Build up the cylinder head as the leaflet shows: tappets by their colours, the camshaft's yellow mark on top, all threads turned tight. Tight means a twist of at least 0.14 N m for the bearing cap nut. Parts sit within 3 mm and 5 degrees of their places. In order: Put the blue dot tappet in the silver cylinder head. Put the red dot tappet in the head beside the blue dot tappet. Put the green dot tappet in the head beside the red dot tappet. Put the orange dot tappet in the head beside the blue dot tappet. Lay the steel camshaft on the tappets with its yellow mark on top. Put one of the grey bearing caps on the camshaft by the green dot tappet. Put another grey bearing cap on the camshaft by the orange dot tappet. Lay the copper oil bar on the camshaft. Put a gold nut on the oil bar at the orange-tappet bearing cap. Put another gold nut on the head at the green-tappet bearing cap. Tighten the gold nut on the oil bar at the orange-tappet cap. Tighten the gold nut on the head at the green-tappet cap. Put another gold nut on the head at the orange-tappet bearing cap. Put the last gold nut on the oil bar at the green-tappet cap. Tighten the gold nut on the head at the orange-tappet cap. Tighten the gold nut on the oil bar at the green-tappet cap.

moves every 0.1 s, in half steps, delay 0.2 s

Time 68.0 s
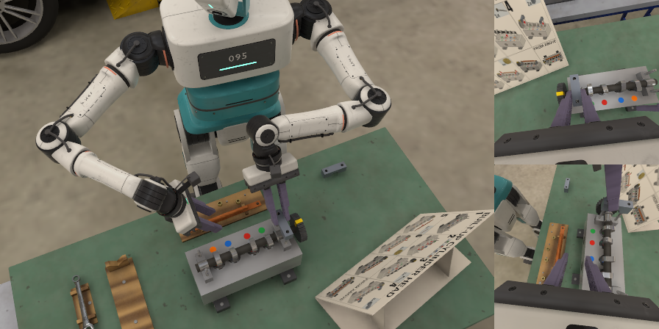C557 R475797396547587518535500406042e382745426 L518790391517589458407500463022e575743447

L502510500
L502510500
L500510500
L500510500
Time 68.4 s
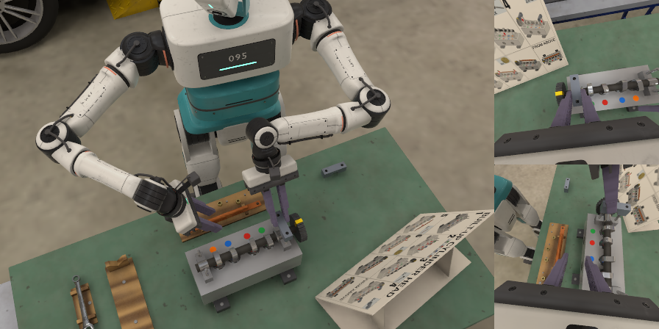C557 R475797396547587518535500406042e382745426 L518792391517589458407501463022e575744447

L500510500
L500510500
L500510500
L500510500
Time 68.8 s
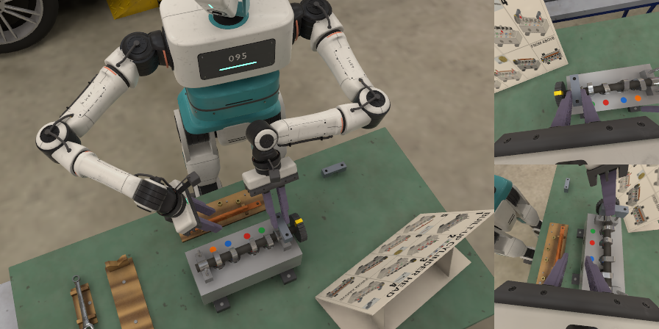C557 R475797396547587518535500406042e382745426 L518794391517589458407501463022e575745447

L500510500
L500510500
L500510500
L500510500
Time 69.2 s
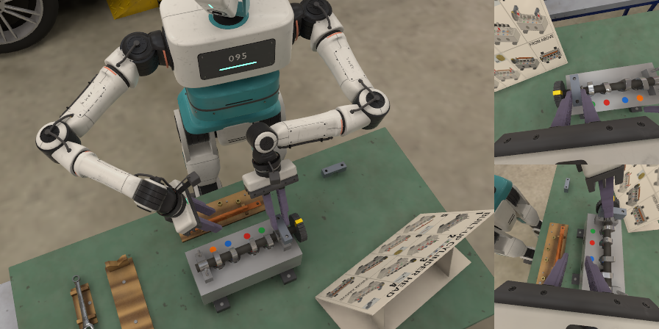C557 R475797396547587518535500406042e382745426 L518796391517589458407501463022e576746447

L500510500
L500510500
L500510500
L500510500
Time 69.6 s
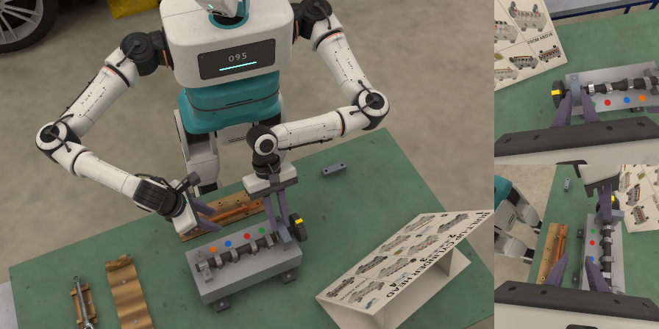C557 R475797396547587518535500406042e382745426 L518799391517589458407501463022e576747447

L500512500
L500508500
hold
L500504500
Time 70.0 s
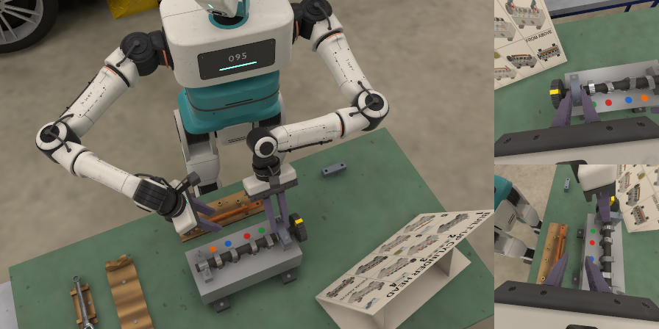C557 R475797396547587518535500406042e382745426 L518801391517589458407500463022e576749448

hold
hold
L500500500
hold
hold
hold
L500500500500500500510
L500500500500500500508
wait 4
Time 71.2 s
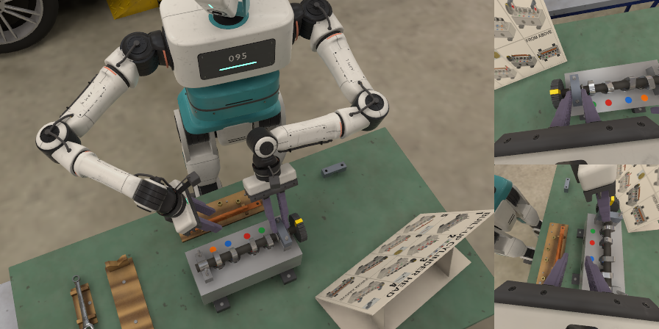C557 R475797396547587518535500406042e382745426 L518801391517589458407500463032e576749448

L500498500
L498492504
L497482508498502500500
L495468512498508500500
L497458510500518500500
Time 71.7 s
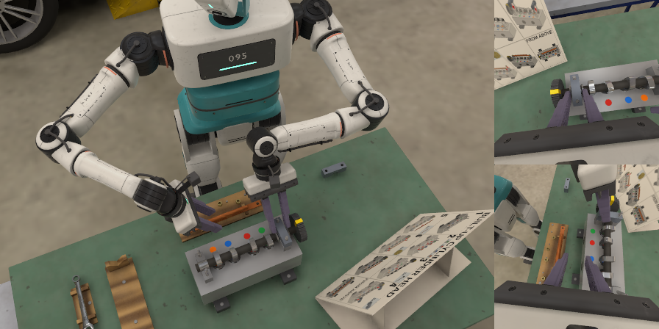C557 R475797396547587518535500406042e382745426 L518800391517589458407501463030e576748448

L502456502502534500500
L510460493500550500503
L515466485500562500500
R504500504 L519470481500568500500
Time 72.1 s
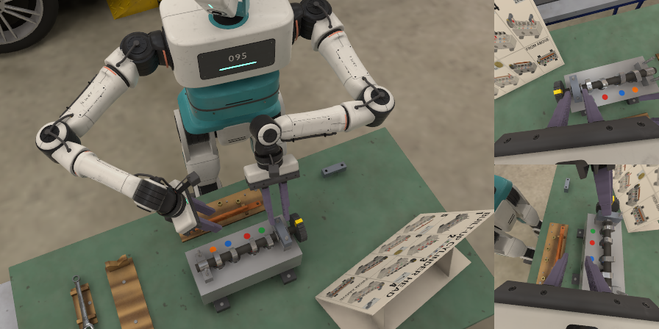C557 R475797396547587518535500406042e382745426 L518792393511589456403500476030e580744449

R515500511 L518472479500568500500
R532498522 L521474480500566500500
R553496536 L523474480500568500500
R572496551 L525474480498570500500
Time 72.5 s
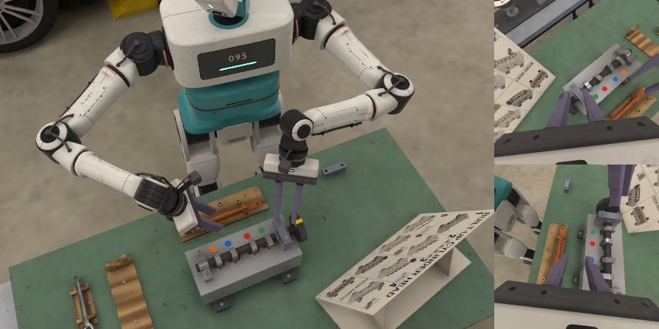C557 R476797397547587518535500406042e382745426 L521785389489589455403500525033e592741456

R587498560 L527476482498570500500
R595500565 L525480484500568500500
R597504567 L525482484500562500500
R595510567 L519486489500550500500
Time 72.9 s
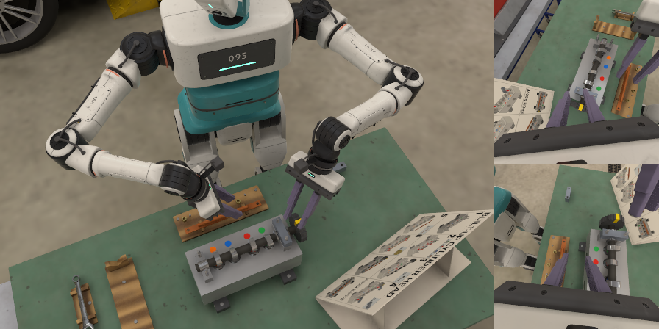C557 R491796407546587518535500406042e390746421 L526780385468589466428500569033e598740461

R593516565e576510474 L514490493498536500500
R591522565e583508478 L510496495498522500500
R591528563500500498500
R589534561
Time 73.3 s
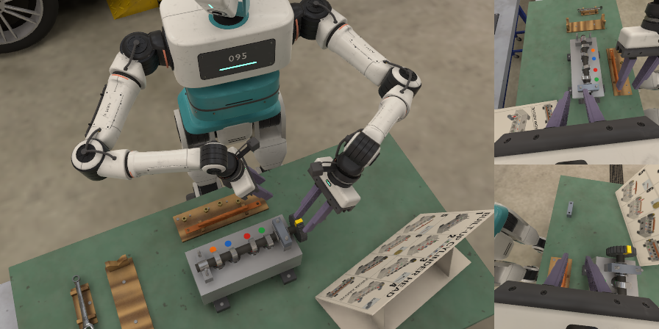C557 R512798421546587518535501406042e406749414 L531777383457588481458500591033e595739458

R587540562
R587542562 L500500500
R585548560
R582550556
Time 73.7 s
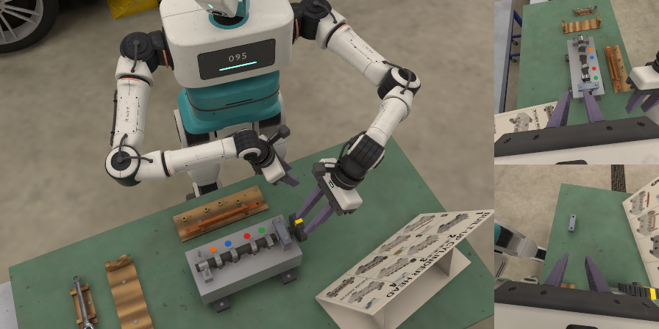C557 R532806435546587518535501406042e426753412 L531776382457588482462500592033e595739458

R574546553
R561538543
R542528529
R523516514
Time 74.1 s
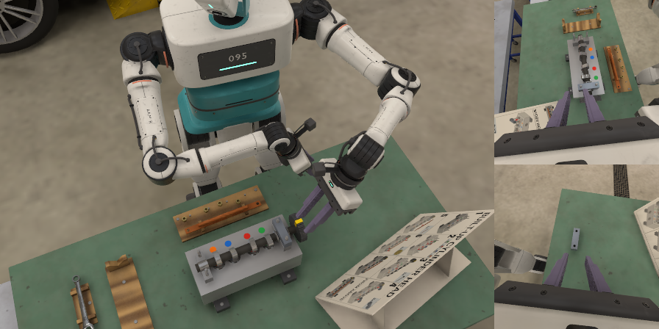C557 R549816448546587518535501406042e446759416 L531776382457588482462500592033e595739458

R508508505
hold
hold
hold
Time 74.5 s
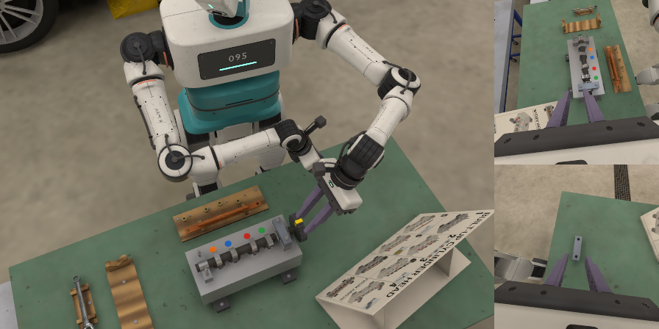C557 R556820452546587518535501406042e452762419 L531776382457588482462500592033e595739458

hold
R506508502
R512518503
R519530507
R521536508
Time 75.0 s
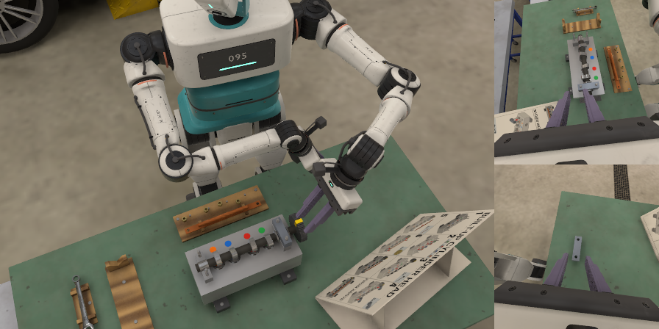C557 R557821452547587518535501406042e452762419 L531776382457588482462500592033e595739458

R521536510
R519532507
R512524505
R508514503
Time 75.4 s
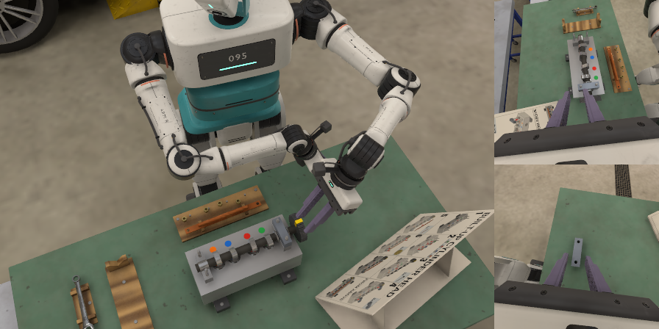C557 R560828454546587518535501406042e456765423 L531776382457588482462500592033e595739458

R504506502
hold
hold
hold
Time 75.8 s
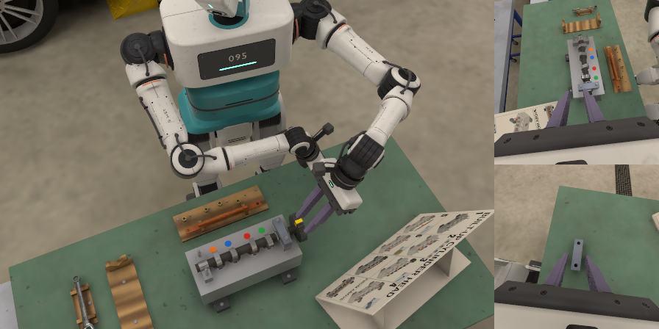C557 R562832455547587518535501406042e458767424 L531776382457588482462500592033e595739458

R500500500498500500460
R500500500498500500460
R500500500500500500460
hold
R500500498500500500460
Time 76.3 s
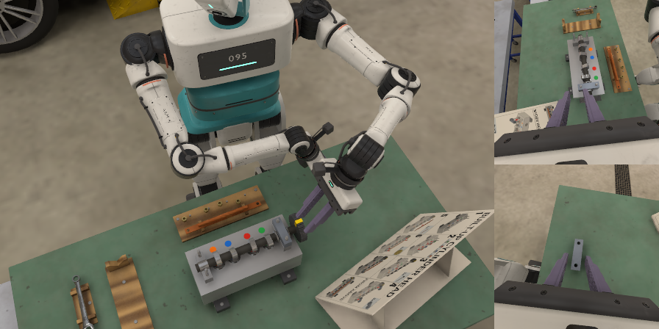C557 R562832455547587517535500406042e459767424 L531776382457588482462500592033e595739458

hold
R500500500
hold
R500496500
R498488498
R489472491500506500500
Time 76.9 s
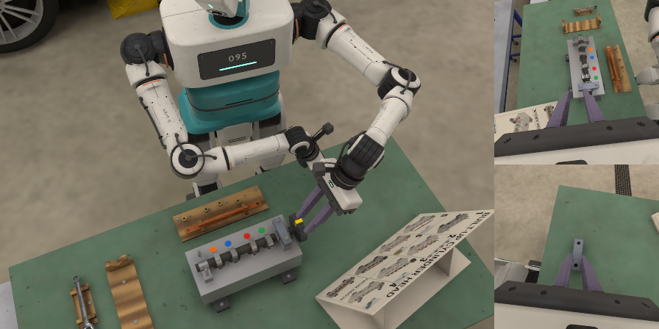C557 R562832455547587517535500406022e458767424 L531776382457588482462500592033e595739458

R476458478500514500500
R459446461502522498500
R439440442502530498500
R427438433500536500500
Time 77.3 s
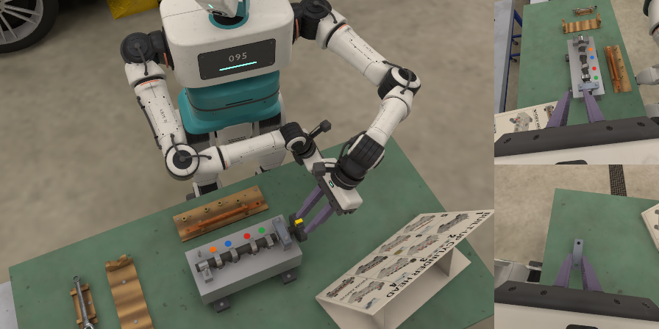C557 R559825451548587514528500404022e456764422 L531776382457588482462500592033e595739458

R422436430500540502500
R422436428500540500500
R422438426500540500500
R420440428500540500500
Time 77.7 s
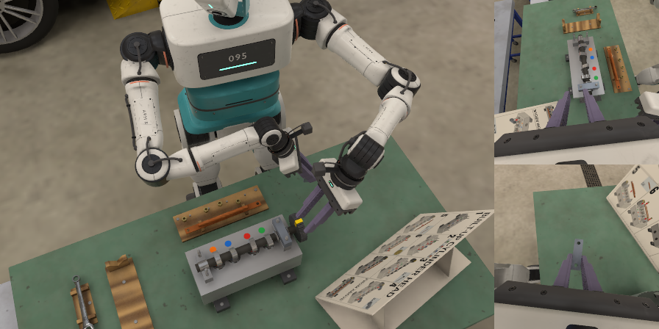C557 R545813439550586502505500400022e439759415 L531776382457588482462500592033e595739458

R418440428500540502500
R416440426500540502500e429460495
R416440422500542500500e430458499
R414446422500542500500
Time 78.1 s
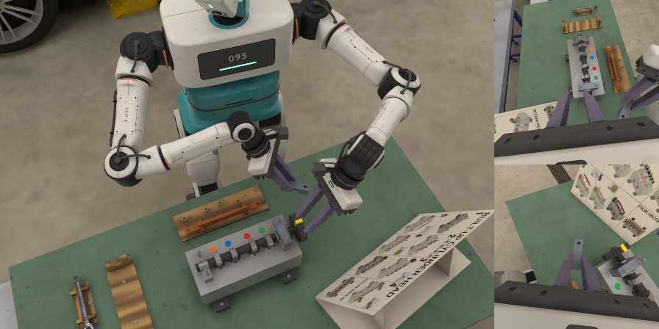C557 R525798421548586485472500404022e423753412 L531776382457588482462500592033e595739458

R414454424500540502500
R412464422500540502500
R408476421500540500500
R403486417500540500500
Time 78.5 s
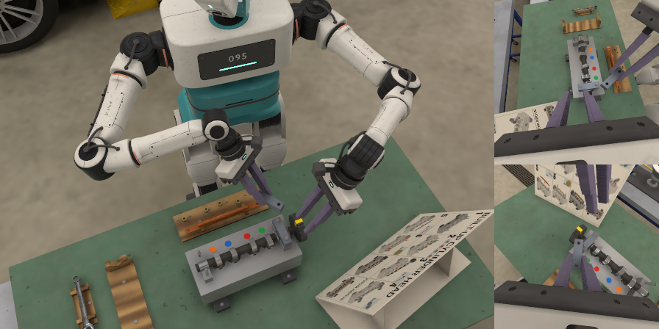C557 R507787404542586472444500417022e407745413 L531776382457588482462500592033e595739458

R401494415500542500500
R403500417500542500500
R406502421498540500500e450490528
R417508430498536502500
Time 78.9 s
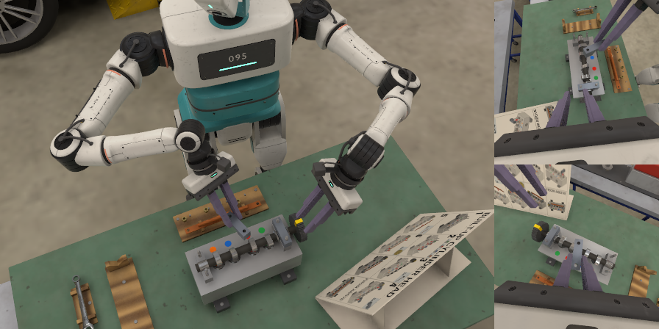C557 R485784386531586461421501438022e393743419 L531776382457588482462500592033e595739458

R432514443500528502500
R451520460500520500500
R472516478498512500500
R489510493
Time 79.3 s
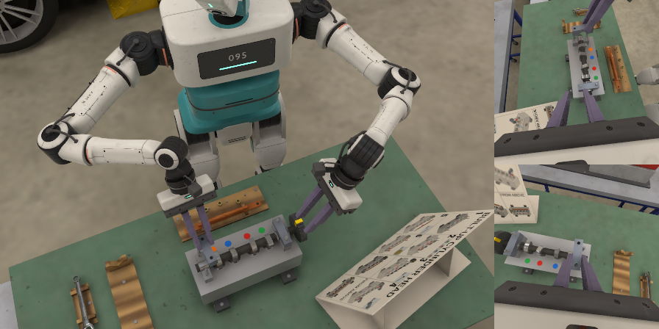C557 R468786372520587454409500459022e385742424 L531776382457588482462500592033e595739458

R498504498
hold
R500500500
hold
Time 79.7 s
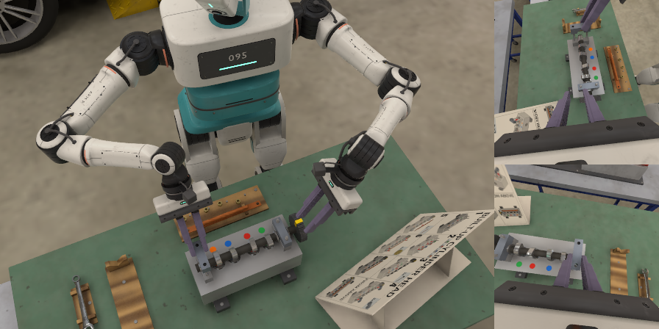C557 R466788370519586453407500462022e383743425 L531776382457588482462500592033e595739458

hold
R502504502502500498500
R502506502
R500508500
R500510500
R500510500
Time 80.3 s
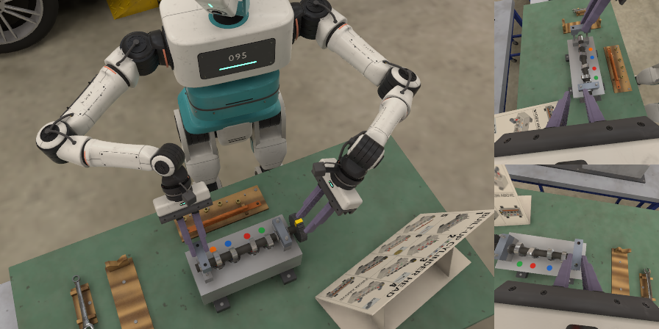C557 R466789371519587454407501462022e383743425 L531776382457588482462500592033e595739458

R500510500
R500510500
R502512502
R502510500500500500500
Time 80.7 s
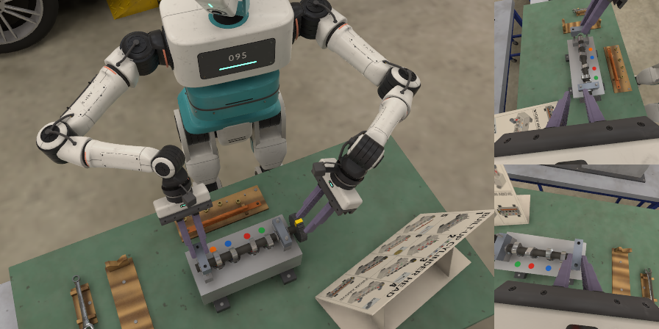C557 R466792370519586453407500463022e383744425 L531776382457588482462500592033e595739458

R502510500
R502510500
R502510500
R502510502
